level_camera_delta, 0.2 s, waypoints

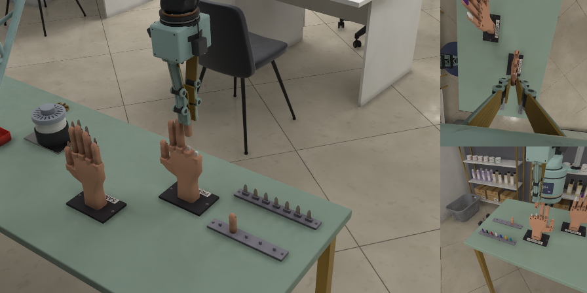R -104 754 1260, 1 100 -2, 58 1 81, 16. Camera 1869, -2 56 83, 100 3 0

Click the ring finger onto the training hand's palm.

R498520502502500501492
